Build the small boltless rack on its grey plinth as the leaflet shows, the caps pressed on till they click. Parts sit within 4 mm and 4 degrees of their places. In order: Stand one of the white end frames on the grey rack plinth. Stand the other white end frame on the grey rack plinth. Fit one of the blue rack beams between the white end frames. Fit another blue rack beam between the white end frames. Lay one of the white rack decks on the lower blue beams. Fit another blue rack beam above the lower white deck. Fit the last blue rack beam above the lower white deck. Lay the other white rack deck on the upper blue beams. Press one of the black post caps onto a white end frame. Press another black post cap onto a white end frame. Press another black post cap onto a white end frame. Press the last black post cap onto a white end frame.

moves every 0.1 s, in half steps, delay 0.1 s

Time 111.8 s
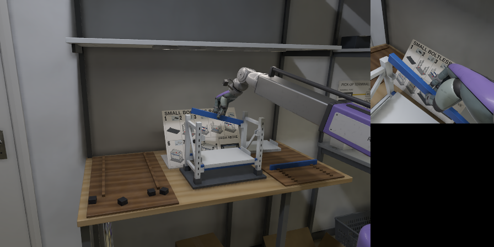C514 R542564555474596487458501591007t515537622i521559622m504558623r488556619l472556607e582522516

R501506496501500496500
R501516496503500491500
R499520497505500487500
R499518497503500484500
R498518495504500482500
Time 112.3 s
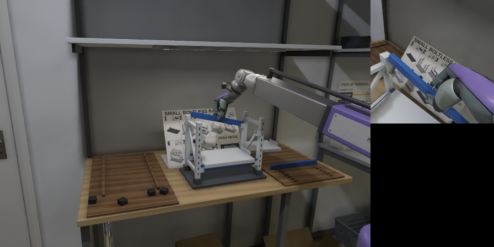C514 R542568555481598489458502591007t515537622i521559622m504558623r488556619l472556607e579524515

R498518495506500483500
R499518497506500483500
R501518498506500483500
R501516498505500485500
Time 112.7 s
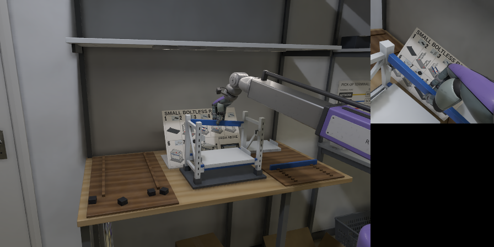C514 R542572555492599493459503591007t515537622i521559622m504558623r488556619l472556607e574526514

R499514496504500489500
hold
R503500497501500498500
hold
